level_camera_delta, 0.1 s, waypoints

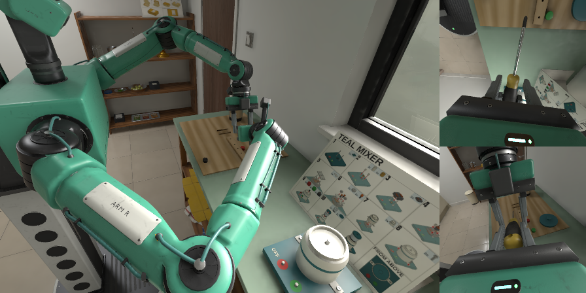R 103 390 676, -19 42 89, 98 0 20, 33. L 96 410 711, 8 93 -36, 98 -1 21, 48. Base. Camera 647, 1 57 82, 100 -3 0

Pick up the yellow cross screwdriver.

R500499500500501499467 L497478509500500500503 B499499500
